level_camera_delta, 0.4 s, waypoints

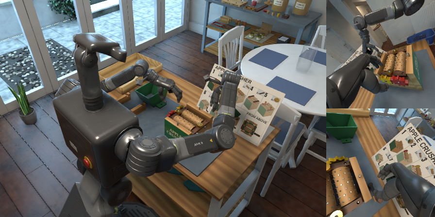R 254 853 1020, -20 96 -21, 12 23 97, 39, tips 15 18 125, 23 72 125, 7 72 125, -10 40 66, -22 39 60. L 40 822 1034, 30 95 -13, -92 32 22, 59, tips 15 -12 124, 24 -86 126, 6 -86 125, -10 -40 66, -21 -39 59. Base. Camera 1035, 0 65 76, 100 0 0

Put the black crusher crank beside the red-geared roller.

R500579501499501500491t500506500i500497500m500497499r500500500l501500500 L495496496496529479501t500502500i500501500m500502500r500500500l500500500 B500500500
